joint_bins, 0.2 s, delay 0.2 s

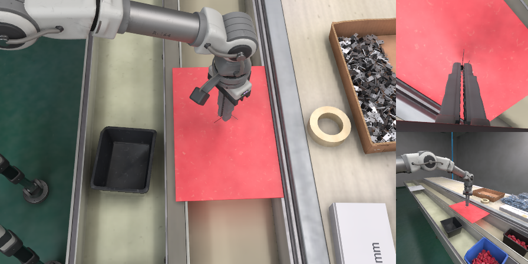R joints -48 73 4 40 -4 67 -31, 465 515 120, 0 0 -100, -99 15 0, 4. Torso joints 280. Camera 725 120 910, -30 36 -88, 74 67 2

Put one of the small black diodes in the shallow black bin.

131 104 126 177 130 103 142 19 128
